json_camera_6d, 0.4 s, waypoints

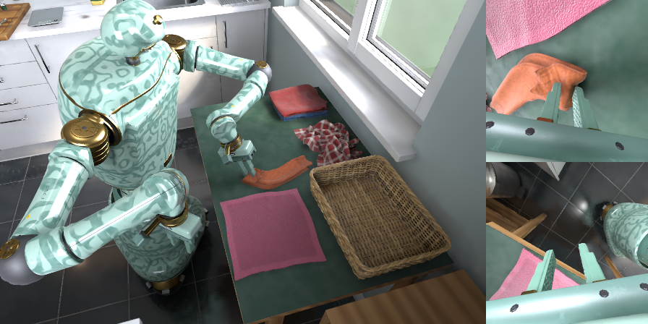R -148 201 788, 3 70 72, -89 -31 34, 36. L 20 36 1095, 42 73 55, -84 7 54, 19. Base. Camera 840, -2 -69 -72
{"right": {"position": [-0.148, 0.201, 0.788], "rotation": [-0.458, 0.647, -0.609, -0.888, -0.313, 0.336], "gripper": 0.036}, "left": {"position": [0.020, 0.036, 1.095], "rotation": [-0.355, 0.682, -0.639, -0.837, 0.072, 0.542], "gripper": 0.019}, "base": [0.000, 0.000, 0.000]}

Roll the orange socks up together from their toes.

{"right": {"position": [-0.147, 0.201, 0.788], "rotation": [-0.456, 0.648, -0.610, -0.890, -0.314, 0.331], "gripper": 0.036}, "left": {"position": [0.031, 0.042, 1.095], "rotation": [-0.355, 0.682, -0.639, -0.838, 0.071, 0.542], "gripper": 0.004}, "base": [0.000, 0.000, -0.001]}
